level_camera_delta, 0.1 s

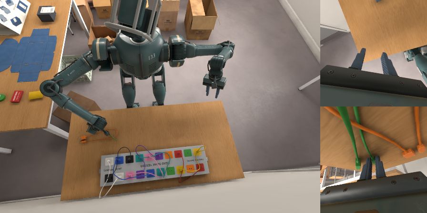R -421 1029 307, -56 81 19, -33 0 -94, 11. L 336 789 433, 16 93 -33, -85 30 44, 42. Base. Camera 1045, 4 91 41, 100 -4 0

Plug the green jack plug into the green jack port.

R499489499495501496489 L500500499500500500500
